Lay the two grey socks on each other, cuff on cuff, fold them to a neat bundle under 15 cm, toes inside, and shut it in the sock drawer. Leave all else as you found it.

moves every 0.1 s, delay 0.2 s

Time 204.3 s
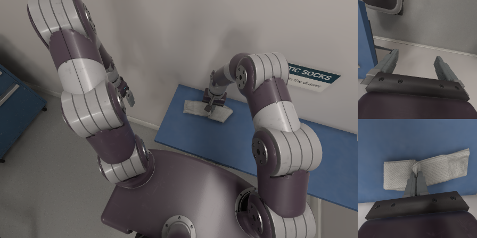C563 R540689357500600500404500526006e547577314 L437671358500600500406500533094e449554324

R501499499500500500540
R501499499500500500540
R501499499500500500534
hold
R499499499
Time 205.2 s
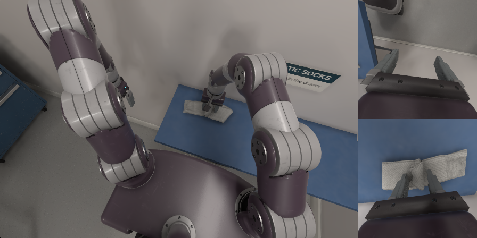C563 R539688358500600500404500526048e546577314 L437671358500600500406500533094e449554324

R472498506501496500500
R471497507501495501500
R472495508500494501500
R473492508500494501500
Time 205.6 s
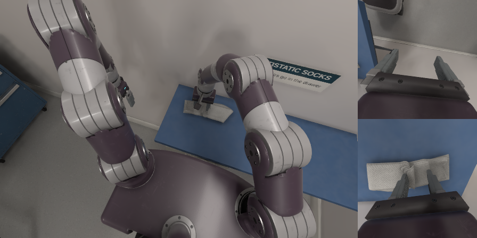C563 R529688360501600500402501522048e540580314 L437671358500600500406500533094e450554324

R476487506
R479484503
R485484502
R490488501
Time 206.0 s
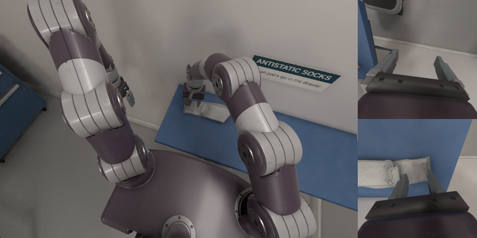C563 R518685363500600500401500515048e534582314 L437671358500600500406500533094e450554324

R495493500
hold
hold
hold
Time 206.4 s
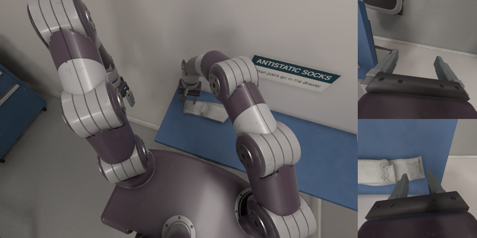C563 R513680364500600500401500515048e532580313 L437671358500600500406500533094e450554324

R501511499500500497500
R502523499500500494500
R501529499
R501525499500500498500
R501520498
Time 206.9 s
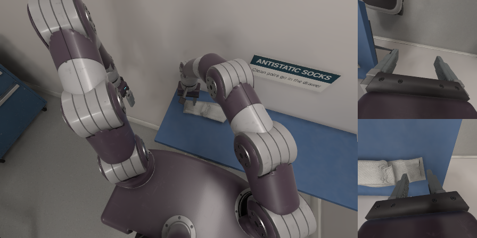C563 R513685364504600499401504515048e530584314 L437671358500600500406500533094e450554324

R501514498
R500507499
hold
hold
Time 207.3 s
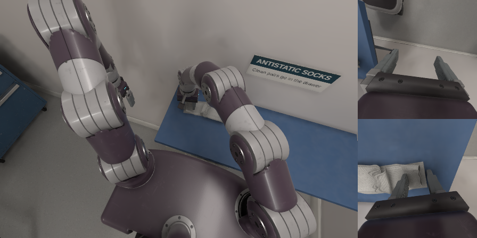C563 R513694364506600499401506515048e529591316 L437671358500600500406500533094e450554324

hold
R501503499500500501493
hold
hold
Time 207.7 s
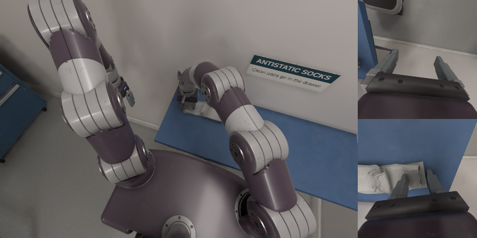C563 R513694365506600499401506515048e529591316 L437671358500600500406500533094e450555325

R500503498500500501493
hold
R500504498500499501493
hold
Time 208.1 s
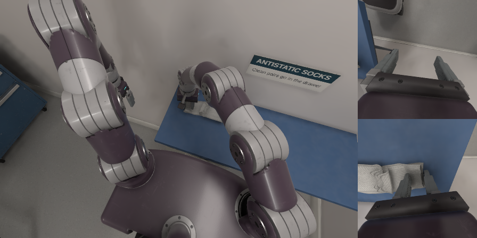C563 R513694365506600499401506515035e529591316 L437671358500600500406500533094e450554325

R500504498500500500493
hold
R500504498500500501493
hold
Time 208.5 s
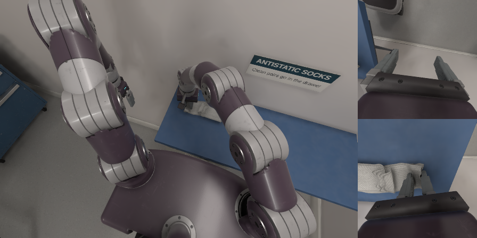C563 R513694365507600500401506515023e529591316 L437671358500600500406500533094e450554325

R501504498500500501493
hold
R500504498499500501496
hold
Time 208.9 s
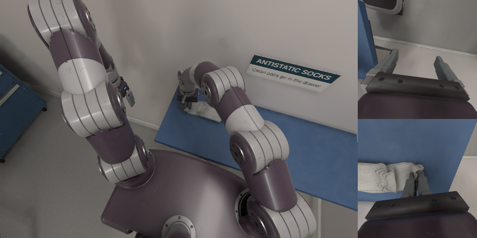C563 R513694365506600500401506515011e529591316 L437671358500600500406500533094e450554325

R501504498500500500497
hold
hold
hold
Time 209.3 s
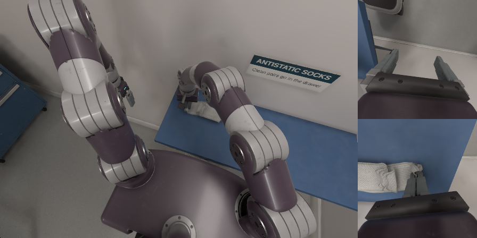C563 R513694365506600500401506515006e529591316 L437671358500600500406500533094e450554325

R501504498500500501497
R501505498500500501504
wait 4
R503489497500500502500
R507474497500500504500
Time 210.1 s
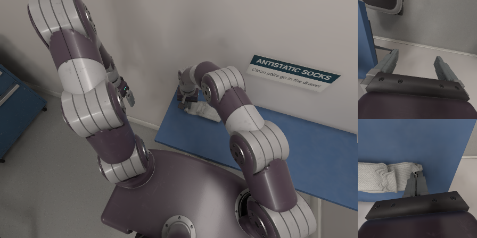C563 R513694365505600500401505515006e529591316 L437671358500600500406500533094e450554325

R514461497501500505500
R521457495502500503500
R527458494502500502500
R532462494502500501500
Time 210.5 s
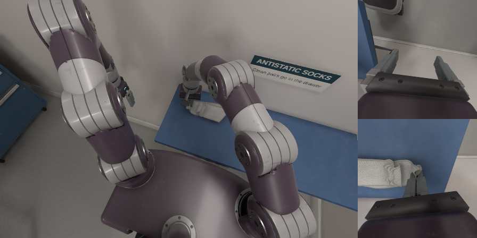C563 R516685364501600501401501514006e533582314 L437671358500600500406500533094e450554324

R539471492500501500500
R545481490498502499500
R548493488497502499500
R549502488497503499500
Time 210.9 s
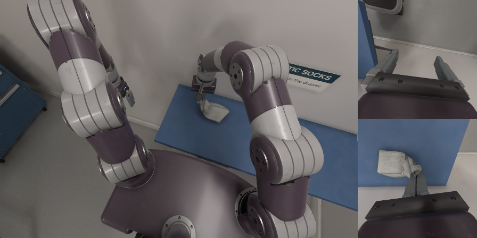C563 R528670362499600504401498515006e542568308 L437671358500600500406500533094e450554324

R546513488498503499500
R542520490499503499500
R533525492
R524526494
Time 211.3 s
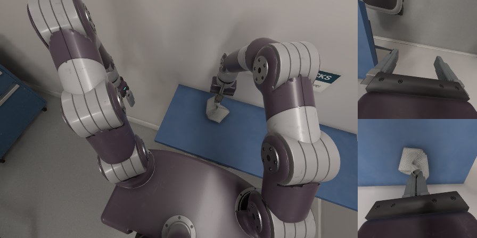C563 R547671358499600500402499519006e552565308 L437671358500600500406500533094e449554324

R515523496
R508517498501501500500
R504509498
hold
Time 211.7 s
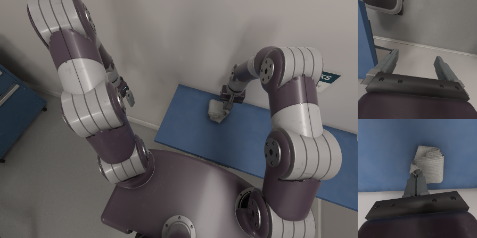C563 R557680355500600499402500520006e557571311 L437671358500600500406500533094e449554324

hold
hold
R500500499500500500538
hold
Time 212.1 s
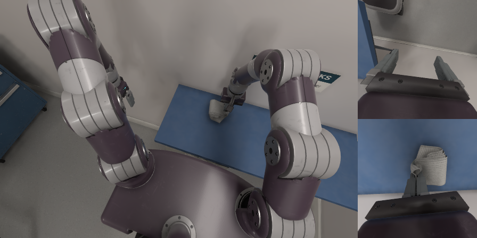C563 R559684355500600500402500521006e558572312 L437671358500600500406500533094e449554324

hold
hold
R502499498
R509499497
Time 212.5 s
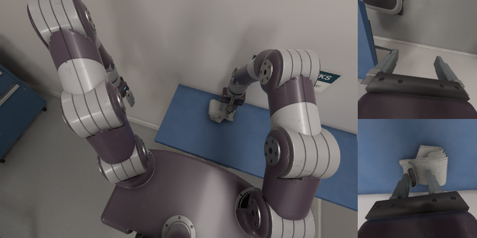C563 R559684355500600500402500521044e558573312 L437671358500600500406500533094e449554324

R517498496
R524495494
R527490493
R522483494
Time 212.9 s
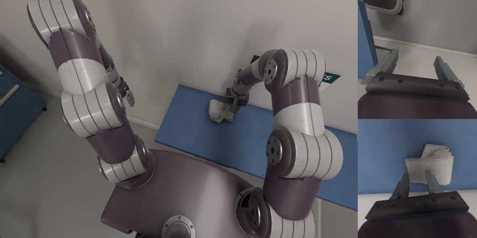C563 R564684354500600500402500521044e560572311 L437671358500600500406500533094e449554324

R514478496500502500500
R504481499500511499500
R497486501500523499500
R491489502499531500500
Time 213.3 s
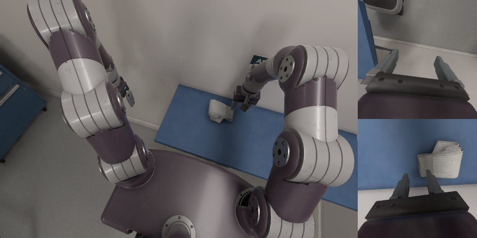C563 R571678353499600500402499522044e565567308 L437671358500600500406500533094e449554324

R488489503500535500500
R486493502500536500500
R487496501500536500500
R486499501500537500500
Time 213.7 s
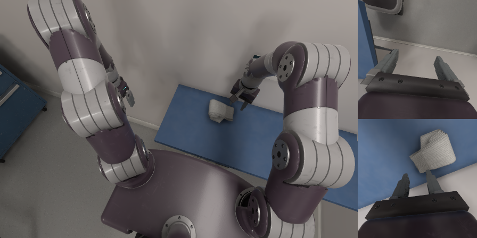C563 R567672354500600500423500564044e563565306 L437671358500600500406500533094e449554324

R484501502500537500500
R483502502500536500500
R483501502501534500500
R485501501501529501500
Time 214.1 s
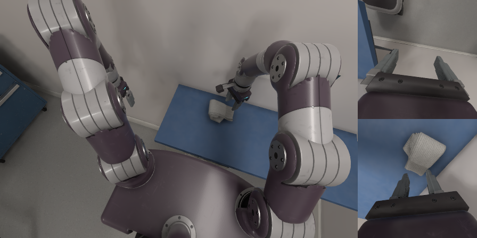C563 R561672355501600500466501594044e559565307 L437671358500600500406500533094e449554324

R488501500500525501500
R492500500500519500500
R494500500500513500500
hold
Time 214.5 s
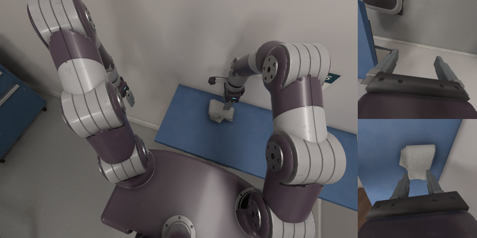C563 R555673356500600500506500600044e556566308 L437671358500600500406500533094e449554324

hold
R501499499501500500500
hold
hold
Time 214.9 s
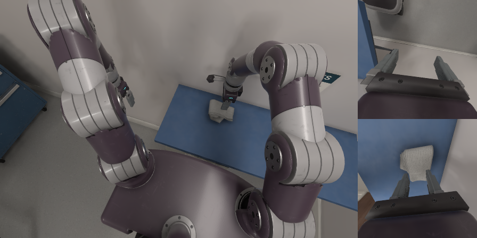C563 R553673356500600500514500599044e555566308 L437671358500600500406500533094e449554324

R496510500500500500540
R493522501500500500540
R493528501500500500529
R496528500
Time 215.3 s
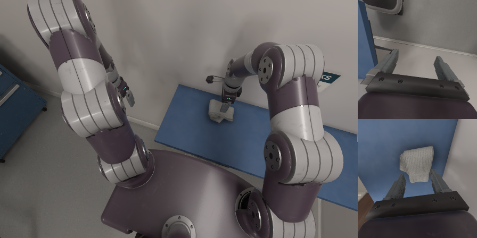C563 R552676357500600500515500599080e555567309 L437671358500600500406500533094e449554324

R499527499
R500525499
R500520499
R500515499
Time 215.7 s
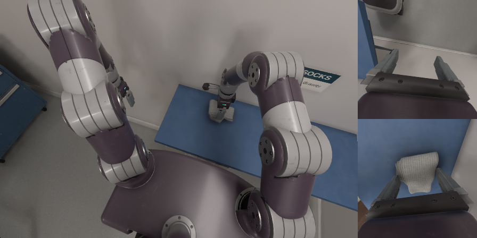C563 R551688357500600500515500599094e553576313 L437671358500600500406500533094e449554324

R501507499
hold
hold
hold
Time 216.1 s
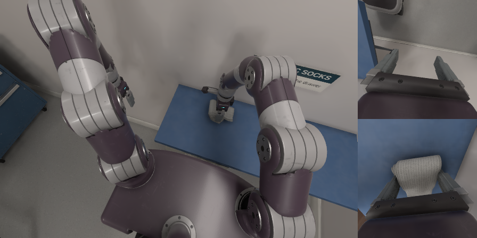C563 R551693357500600500515500599094e553580315 L437671358500600500406500533094e449554324

hold
R501501498501500500497
hold
R500501499501500500497
hold
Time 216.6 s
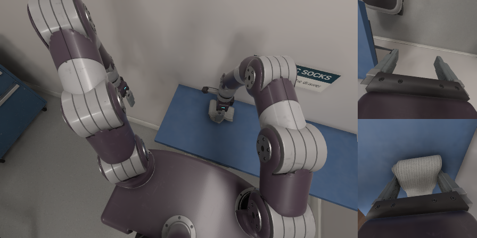C563 R551693357500600500515500599091e553580315 L437671358500600500406500533094e449554324

R501501499500500500497
R501501499
R501501500501500500497
hold
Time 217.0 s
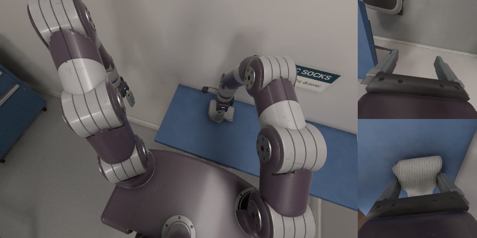C563 R551693357500600499515501599085e553580316 L437671358500600500406500533094e449554324

R501501499501500500497
hold
R501501499501500500497
hold
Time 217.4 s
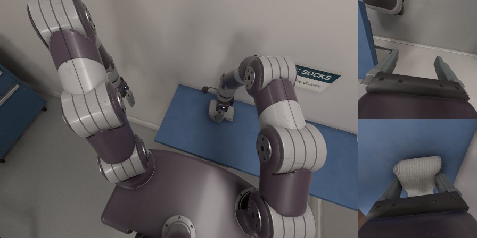C563 R551693357500600499515501599080e553580316 L437671358500600500406500533094e449554324

R500501499501500500497
hold
R501501499501500500497
hold
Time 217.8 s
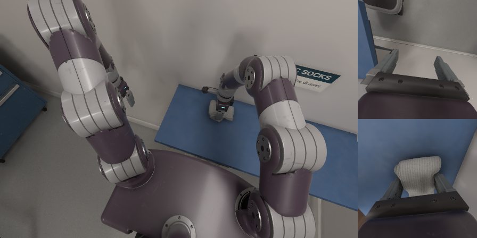C563 R551693357500600499515500599074e553580316 L437671358500600500406500533094e449554324

R501501499501500501497
hold
R501501499500500500497
hold
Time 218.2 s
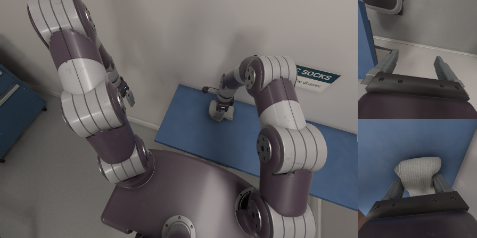C563 R551693357500600500515500599069e553580315 L437671358500600500406500533094e450554324

R500501499501500500497
hold
R501501499501500500497
hold
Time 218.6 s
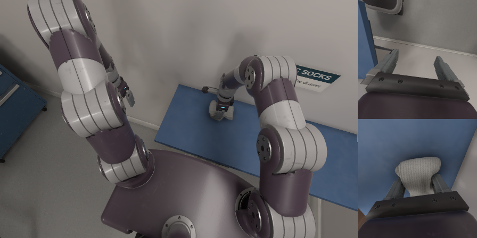C563 R551693357500600500515500599064e553580315 L437671358500600500406500533094e449554324

R501501499500500500497
hold
R501501499501500500497
hold
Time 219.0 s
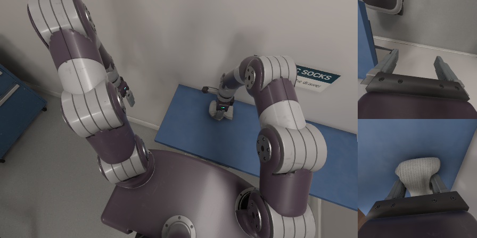C563 R551693357500600499515501599059e553580316 L437671358500600500406500533094e450554324

R500501499501500500497
hold
R501501499500500500497
hold
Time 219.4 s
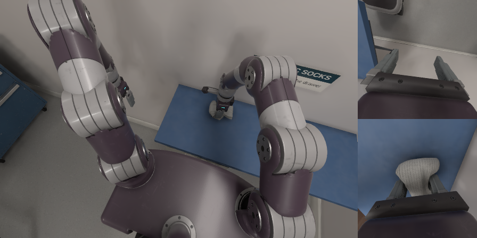C563 R551693357500600500515500599054e553580315 L437671358500600500406500533094e449554324

R501501499501500500497
hold
R500501499500500500497
hold
